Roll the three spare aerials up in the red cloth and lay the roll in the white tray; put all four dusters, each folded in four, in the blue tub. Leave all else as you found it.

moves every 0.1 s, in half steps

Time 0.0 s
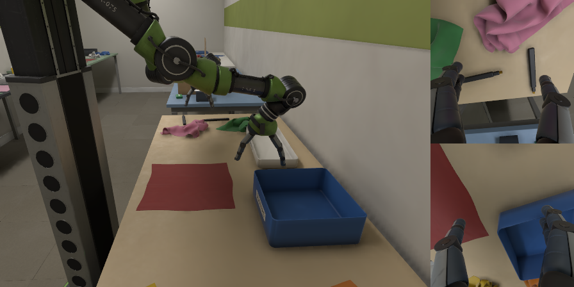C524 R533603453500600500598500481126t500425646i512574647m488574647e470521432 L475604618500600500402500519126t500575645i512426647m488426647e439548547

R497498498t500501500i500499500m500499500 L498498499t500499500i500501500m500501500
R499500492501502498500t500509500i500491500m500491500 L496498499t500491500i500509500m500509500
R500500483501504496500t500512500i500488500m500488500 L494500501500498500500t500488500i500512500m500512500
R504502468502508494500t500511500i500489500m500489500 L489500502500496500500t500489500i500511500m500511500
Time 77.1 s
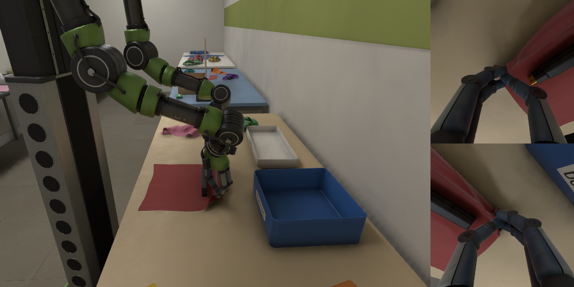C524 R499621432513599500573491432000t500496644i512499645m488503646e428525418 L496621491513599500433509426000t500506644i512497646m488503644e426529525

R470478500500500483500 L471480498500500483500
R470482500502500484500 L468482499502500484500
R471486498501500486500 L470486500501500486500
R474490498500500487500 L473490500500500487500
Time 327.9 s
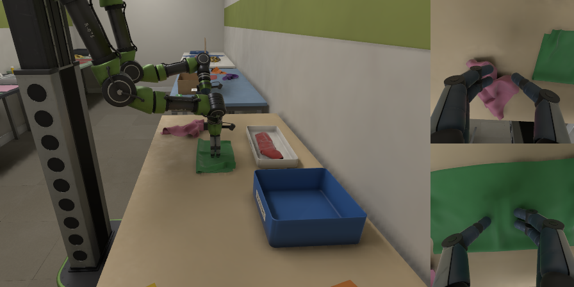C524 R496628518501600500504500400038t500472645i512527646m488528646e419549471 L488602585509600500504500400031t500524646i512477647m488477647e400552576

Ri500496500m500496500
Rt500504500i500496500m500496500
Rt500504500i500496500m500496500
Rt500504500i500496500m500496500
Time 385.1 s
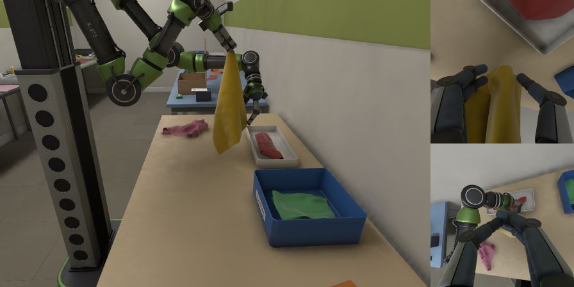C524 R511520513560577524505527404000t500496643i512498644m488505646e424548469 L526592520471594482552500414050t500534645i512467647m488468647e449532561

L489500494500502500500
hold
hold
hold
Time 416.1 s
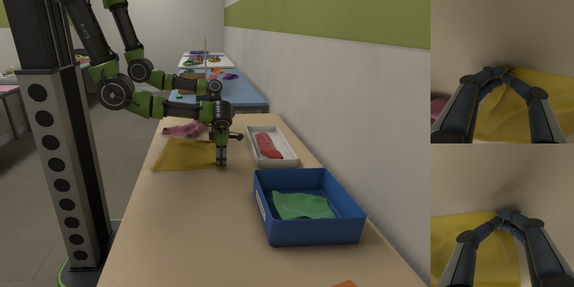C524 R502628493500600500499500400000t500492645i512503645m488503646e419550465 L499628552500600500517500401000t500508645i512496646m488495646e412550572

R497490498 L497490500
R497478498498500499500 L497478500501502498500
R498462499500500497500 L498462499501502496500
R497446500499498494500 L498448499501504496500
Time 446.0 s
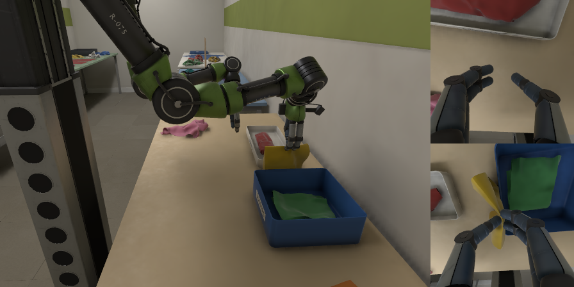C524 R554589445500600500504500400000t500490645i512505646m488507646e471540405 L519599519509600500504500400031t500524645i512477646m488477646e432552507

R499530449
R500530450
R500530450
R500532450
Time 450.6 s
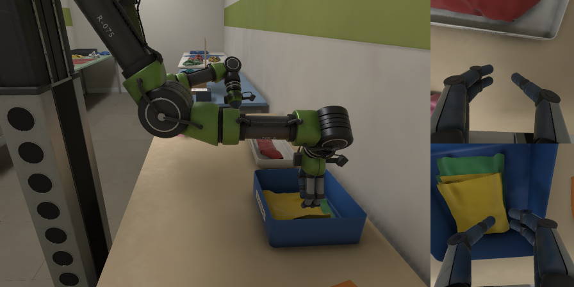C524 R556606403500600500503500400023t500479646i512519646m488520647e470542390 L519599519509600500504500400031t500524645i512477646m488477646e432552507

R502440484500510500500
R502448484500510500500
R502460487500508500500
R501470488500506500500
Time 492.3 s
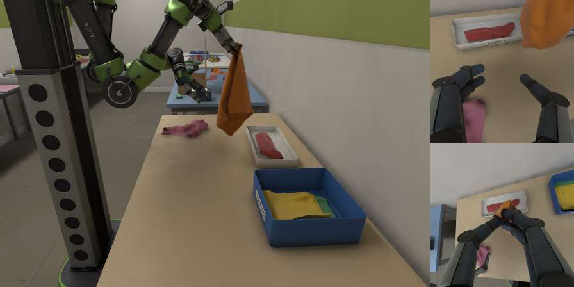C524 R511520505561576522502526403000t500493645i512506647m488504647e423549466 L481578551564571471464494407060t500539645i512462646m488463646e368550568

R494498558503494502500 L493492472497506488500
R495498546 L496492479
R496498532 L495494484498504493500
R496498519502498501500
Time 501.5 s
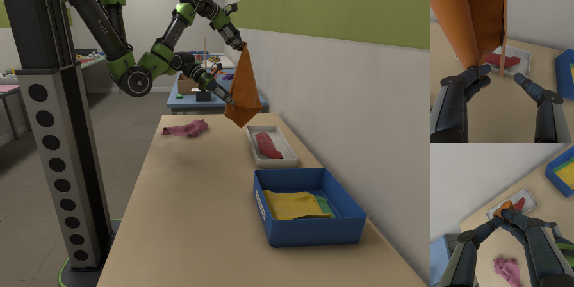C524 R520520530564577497464527411000t500493645i512506647m488504647e428545483 L512571518575564515520500402040t500529645i512473646m488472646e394553571

L530496507500498500500
L522498504
L516496502
L509498502
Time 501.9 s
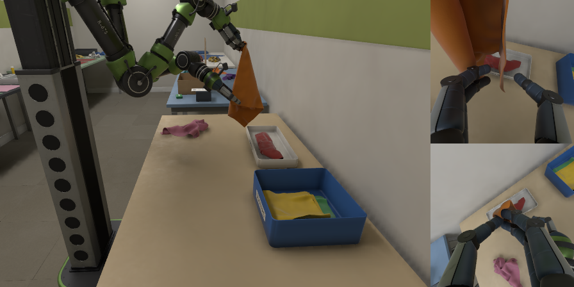C524 R520520530564577497464527411000t500493645i512506647m488504647e428545483 L517571519575564516521500402040t500529645i512473646m488472646e398552569

hold
hold
hold
hold
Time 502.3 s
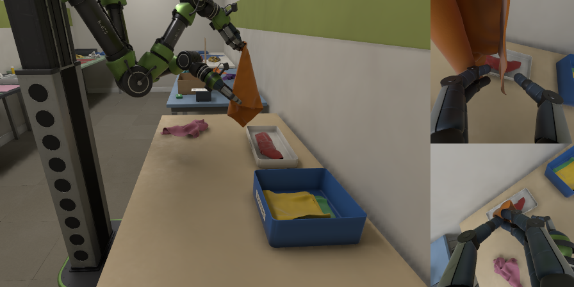C524 R520520530564577497464527411000t500493645i512506647m488504647e428545483 L517571519575564516521500402040t500529645i512473646m488472646e398552569

hold
hold
hold
hold
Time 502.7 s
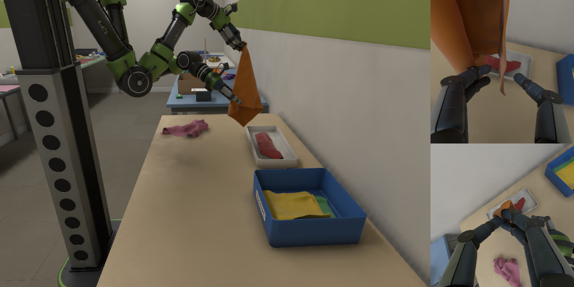C524 R520520530564577497464527411000t500493645i512506647m488504647e428545483 L517571519575564516521500402040t500529645i512473646m488472646e398552569

hold
hold
hold
hold
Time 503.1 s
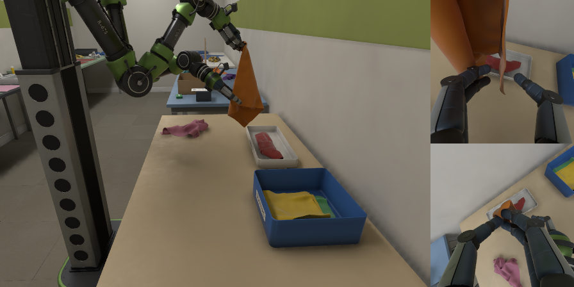C524 R520520530564577497464527411000t500493645i512506647m488504647e428545483 L517571519575564516521500402040t500529645i512473646m488472646e398552569

hold
hold
hold
hold
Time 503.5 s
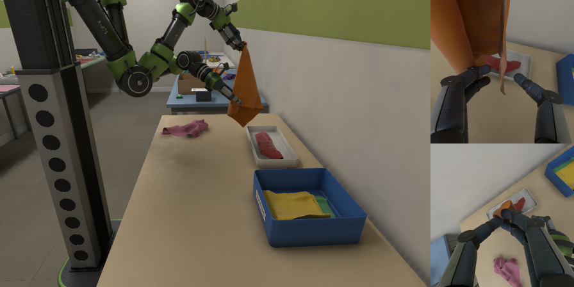C524 R520520530564577497464527411000t500493645i512506647m488504647e428545483 L517571519575564516521500402040t500529645i512473646m488472646e398552569

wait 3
Lt500495500i500505500m500505500
hold
hold
Lt500496500i500505500m500504500
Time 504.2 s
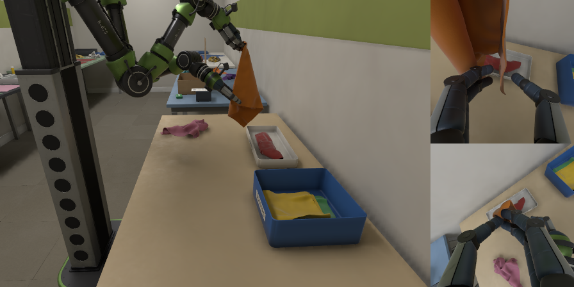C524 R520520530564577497464527411000t500493645i512506647m488504647e428545483 L517571519575564516521500402031t500524645i512477646m488477646e398552569

Lt500496500i500505500m500504500
Lt500496500m500504500
Lt500496500i500505500m500504500
Lt500496500i500505500m500504500
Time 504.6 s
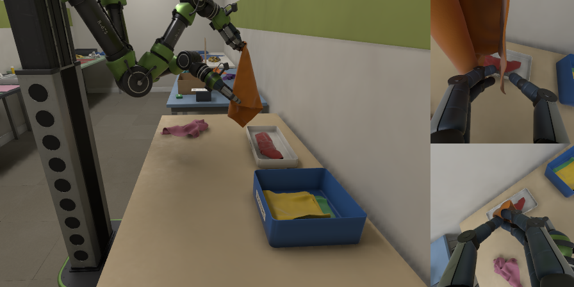C524 R520520530564577497464527411000t500493645i512506647m488504647e428545483 L517571519575564516521500402021t500520645i512483646m488481646e398552569

Lt500496500m500504500
Lt500496500i500505500m500504500
Lt500496500i500505500m500504500
Lt500496500i500505500m500504500
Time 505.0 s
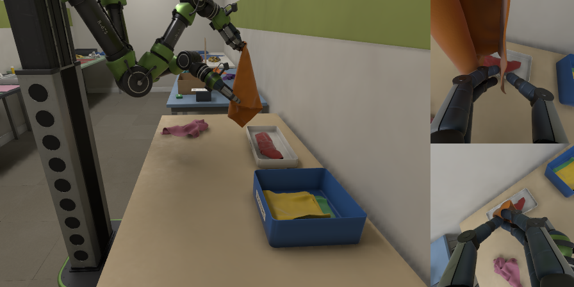C524 R520520530564577497464527411000t500493645i512506647m488504647e428545483 L517571519575564516521500402011t500515645i512488647m488486646e398552569

Lt500496500i500505500m500504500
Lt500496500i500505500m500504500
Lt500496500i500505500m500504500
Lt500496500i500505500m500505500
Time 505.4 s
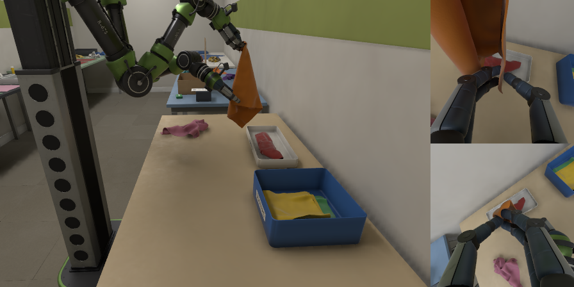C524 R520520530564577497464527411000t500493645i512506647m488504647e428545483 L517571519575564516521500402002t500510645i512493647m488490646e398552569

Lt500496500i500505500m500505500
Lt500496500i500505500m500505500
Lt500495500i500506500m500505500
Lt500498500m500506500
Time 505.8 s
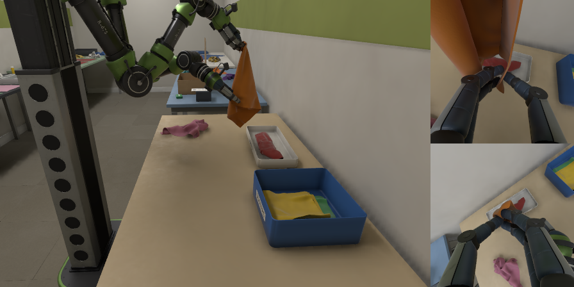C524 R520520530564577497464527411000t500493645i512506647m488504647e428545483 L517571519575564516521500402000t500510647i512495649m488493648e398552569

Lt500498499i500505498m500507499
Lt500487494i500512494m500509496
Lt500476487i500519489m500516491
Lt500468480i500526485m500522486
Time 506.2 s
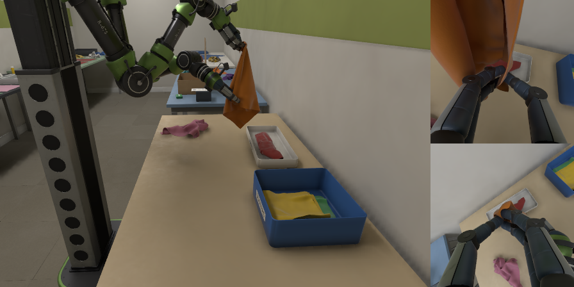C524 R520520530564577497464527411000t500493645i512506647m488504647e428545483 L517571519575564516521500402000t500508646i512497647m488497647e398552569

hold
Lt500471482
Lt500472483
hold
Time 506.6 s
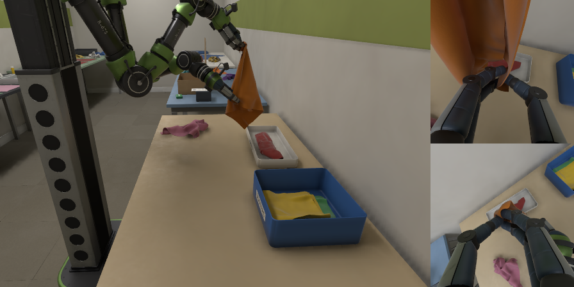C524 R520520530564577497464527411000t500493645i512506647m488504647e428545483 L517571519575564516521500402000t500507645i512498647m488498646e398552569

hold
hold
hold
hold
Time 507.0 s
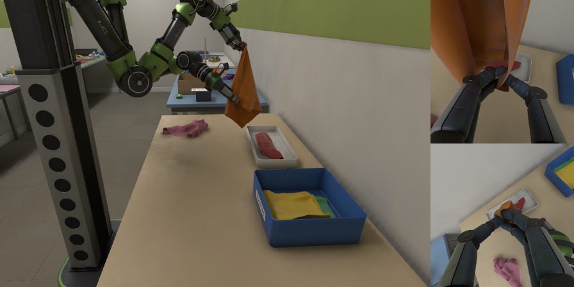C524 R520520530564577497464527411000t500493645i512506647m488504647e428545483 L517571519575564516521500402000t500507645i512498647m488498646e398552569

hold
hold
hold
hold
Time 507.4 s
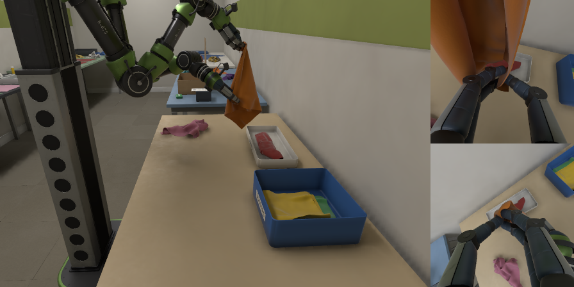C524 R520520530564577497464527411000t500493645i512506647m488504647e428545483 L517571519575564516521500402000t500507645i512498647m488498646e398552569

hold
hold
hold
hold
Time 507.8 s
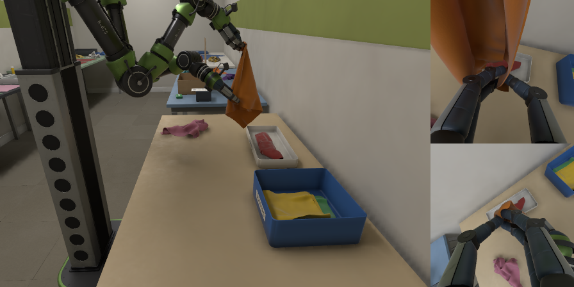C524 R520520530564577497464527411000t500493645i512506647m488504647e428545483 L517571519575564516521500402000t500507645i512498647m488498646e398552569

hold
hold
hold
hold
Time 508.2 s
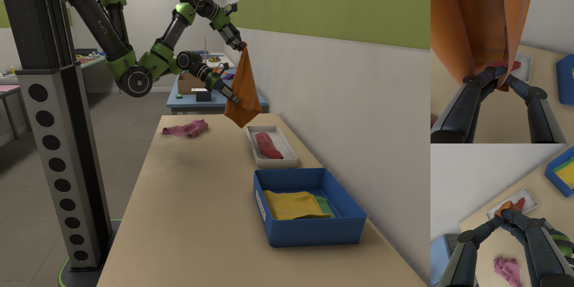C524 R520520530564577497464527411000t500493645i512506647m488504647e428545483 L517571519575564516521500402000t500507645i512498647m488498646e398552569

hold
hold
hold
hold
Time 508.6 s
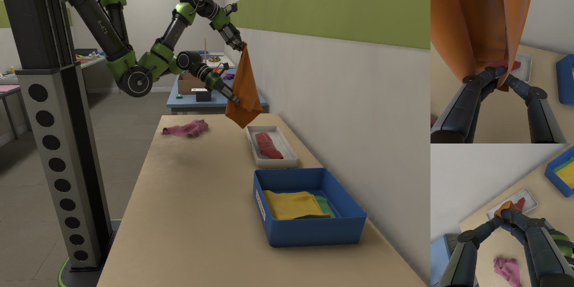C524 R520520530564577497464527411000t500493645i512506647m488504647e428545483 L517571519575564516521500402000t500507645i512498647m488498646e398552569

hold
hold
hold
hold
hold
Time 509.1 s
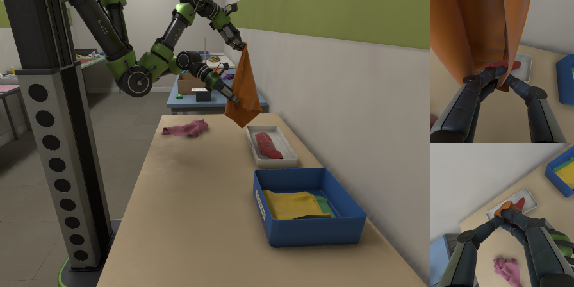C524 R520520530564577497464527411000t500493645i512506647m488504647e428545483 L517571519575564516521500402000t500507645i512498647m488498646e398552569

hold
hold
hold
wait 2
R501494496499498502500 L489494504500500503500
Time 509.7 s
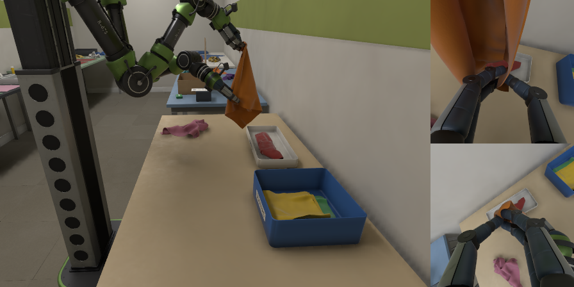C524 R520520530564577497464527411000t500493645i512506647m488504647e428545483 L517571519575564516521500402000t500507645i512498647m488498646e398552569

R506490492497496500500 L478492509
R512488487496494502500 L470488513501502506500
R514486485495492504500 L464484515500504507500
R516486482495490506500 L461482518498504509500
